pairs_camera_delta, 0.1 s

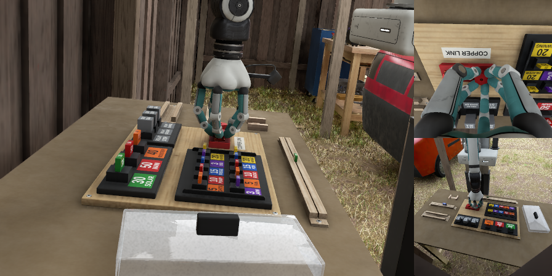R 29 -17 1009, -8 96 27, -82 9 -57, 20, tips 0 -19 147, 16 -5 145, 11 12 145, -7 17 145, -21 2 146. Base. Camera 1153, 8 -96 -26

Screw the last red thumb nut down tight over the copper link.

position x=+0 y=+0 z=+0 rotation rx=-0.1 ry=+0.6 rz=+0.1 grip=-15 thumb thumb_x=+1 thumb_y=+16 thumb_z=-9 index index_x=-10 index_y=+6 index_z=-6 middle middle_x=-12 middle_y=-5 middle_z=-6 ring ring_x=+0 ring_y=-15 ring_z=-6 little little_x=+21 little_y=-9 little_z=-9 | base forward=+0 left=+0 turn_left=+0.0
